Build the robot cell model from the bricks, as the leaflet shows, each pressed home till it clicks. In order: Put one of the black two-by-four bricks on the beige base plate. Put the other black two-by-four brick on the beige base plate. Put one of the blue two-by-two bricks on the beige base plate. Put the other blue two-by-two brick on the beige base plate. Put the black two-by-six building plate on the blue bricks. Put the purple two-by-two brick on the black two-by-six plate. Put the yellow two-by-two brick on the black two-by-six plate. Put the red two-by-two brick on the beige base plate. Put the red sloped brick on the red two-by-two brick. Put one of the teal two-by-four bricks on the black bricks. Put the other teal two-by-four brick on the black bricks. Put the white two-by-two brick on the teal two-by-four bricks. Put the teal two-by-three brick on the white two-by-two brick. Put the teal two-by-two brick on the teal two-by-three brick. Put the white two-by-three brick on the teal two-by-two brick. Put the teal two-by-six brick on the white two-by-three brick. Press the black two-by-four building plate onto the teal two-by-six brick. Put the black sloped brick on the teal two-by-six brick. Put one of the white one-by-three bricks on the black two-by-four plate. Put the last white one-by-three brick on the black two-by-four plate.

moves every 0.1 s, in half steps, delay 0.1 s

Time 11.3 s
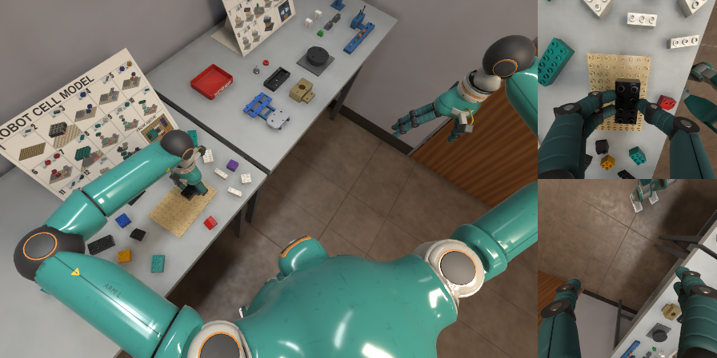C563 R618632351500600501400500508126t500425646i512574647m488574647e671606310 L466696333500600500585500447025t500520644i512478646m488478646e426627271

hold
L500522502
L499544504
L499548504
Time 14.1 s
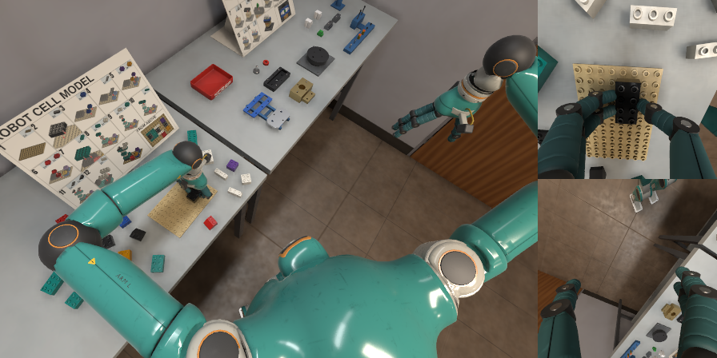C563 R618632351500600501400500508126t500425646i512574647m488574647e671606310 L467711337498600502585503447025t500521644i512479646m488479646e428635276

L502504498
L500508500
L500514500
L500520498
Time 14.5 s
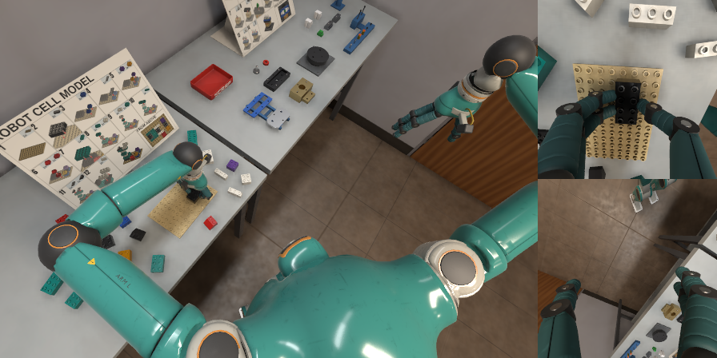C563 R618632351500600501400500508126t500425646i512574647m488574647e671606310 L467711336497600502585503447025t500521644i512479646m488479646e428636276

L498526498
L499530496
L499526496t500469484i500525490m500525490
hold
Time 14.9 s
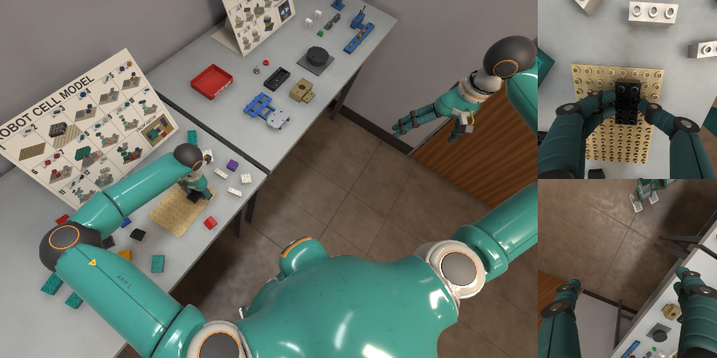C563 R619633351500600500400500508126t500425646i512574647m488574647e671606310 L467712336498600503585503447025t500520644i512478646m488478646e428636276

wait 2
L498510500t500477490i500520494m500520494
L500498500500500500500t500492497i500507498m500507498
L500496500t500501500i500499500m500499500
L500494500t500502500i500498500m500498500
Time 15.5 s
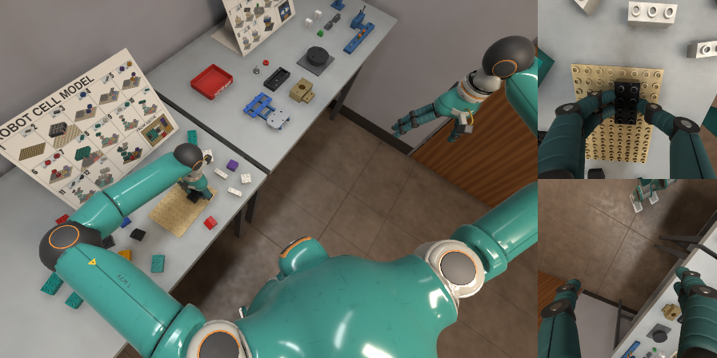C563 R618633351500600500400500508126t500425646i512574647m488574647e671606310 L467712336497600502585504447026t500521644i512477646m488477646e428636275

L500482500t500502500i500497500m500497500
L496466499500498500500t500503500i500497500m500497500
L482452490500490500500t500514500i500488500m500488500
L463450475500482500500t500522501i500481500m500481500
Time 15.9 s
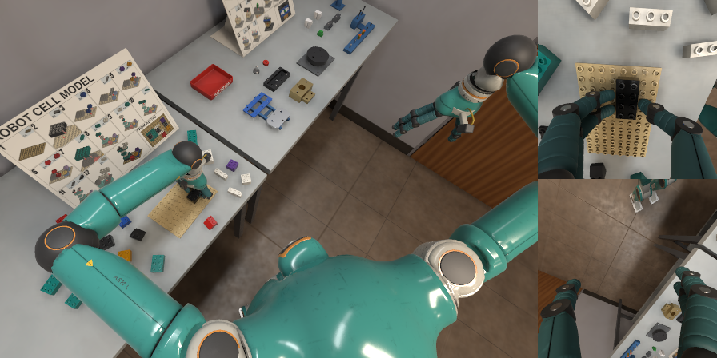C563 R618632351500600501400500508126t500425646i512574647m488574647e671606310 L467706336497600503586504449033t500524644i512474646m488474646e427632273

L438470457498470498500t500527501i500474500m500474500
L420494445498460498500t500520501e464478424
L411508441498456498500t500512500m500488500e467480419
L409508440500456498500
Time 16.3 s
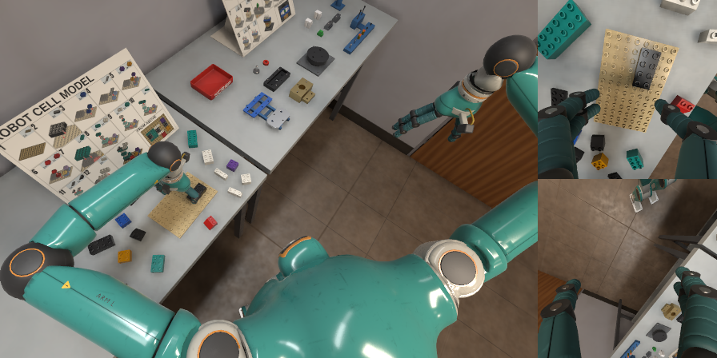C563 R618632351500600501400500508126t500425646i512574647m488574647e671606310 L452701326498600502596503471085t500552646i512449647m488449647e420627258

L409506440500456498500
L411508439498456498500
L411508439498456498500
L409508440498456498500
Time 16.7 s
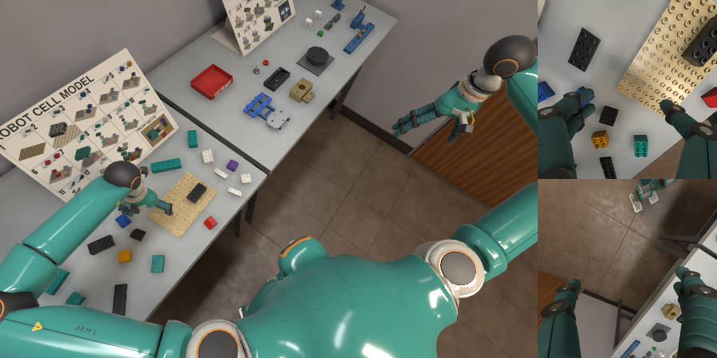C563 R618632351500600501400500508126t500425646i512574647m488574647e671606310 L432702312499600501600501505091t500554645i512447646m488447647e416624240

L411506441498456500500
L413506441498458500500
L424506448498464500500
L436506459500468500500
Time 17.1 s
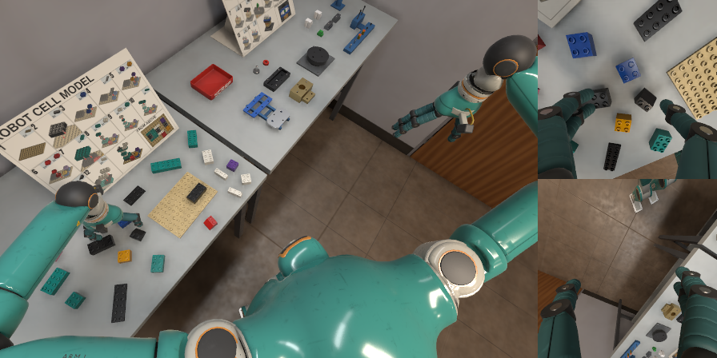C563 R618632351500600501400500508126t500425646i512574647m488574647e671606310 L413704299500600500593500536091t500554645i512447646m488447647e416621227

L453504471500476500500
L471502481500486500500
L486502491500494500500
hold
